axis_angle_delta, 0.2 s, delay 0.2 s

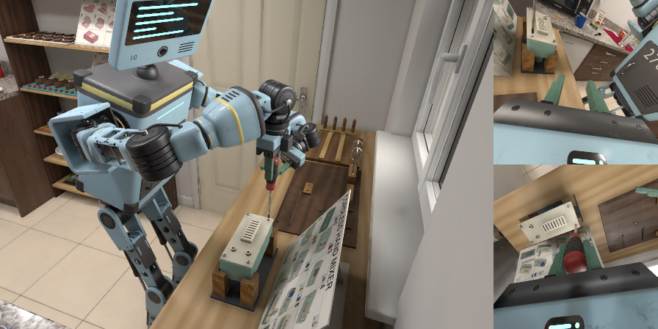R 532 -171 300, 0 0 -100, 14 99 0, 29. L 476 24 182, -46 -81 -36, -88 40 24, 42. Base. Camera 714 -910 760, -28 82 -50, 94 33 2

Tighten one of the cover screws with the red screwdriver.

right position: 0.0 0.0 -0.9; rotation: 0.00 -0.02 1.00 17.0; gripper: 0.0
left position: 0.0 0.0 0.0
base: 0.0 0.0 0.0
